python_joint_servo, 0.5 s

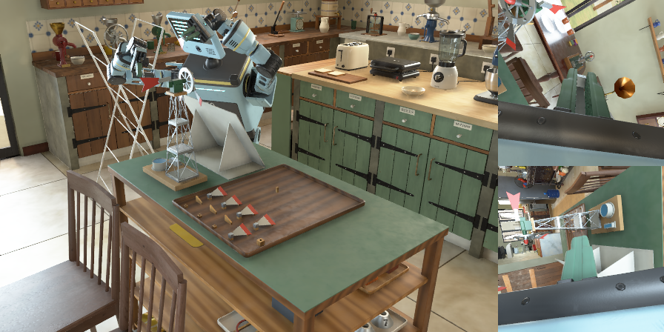R joints 133 44 -62 105 -104 67 -76, 598 -139 1222, 75 49 -44, -18 -49 -85, 0. L joints 153 27 -68 79 -120 72 91, 644 130 1404, 95 -21 -21, 2 -67 74, 12. Torso joints 342. Base. Camera 2407 1089 1692, -85 -33 -40, -36 93 -1
right.servo_j([2.328, 0.775, -1.074, 1.828, -1.815, 1.177, -1.330])
right.gripper.move(0.000)
left.servo_j([2.674, 0.473, -1.179, 1.375, -2.091, 1.258, 1.592])
left.gripper.move(0.012)
torso.move(0.342)
base.move(0.000, 0.000, 0.000)

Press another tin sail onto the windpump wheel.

right.servo_j([2.328, 0.774, -1.074, 1.830, -1.816, 1.178, -1.327])
left.servo_j([2.674, 0.475, -1.178, 1.376, -2.090, 1.259, 1.592])
left.gripper.move(0.000)
base.move(0.059, -0.047, 0.228)
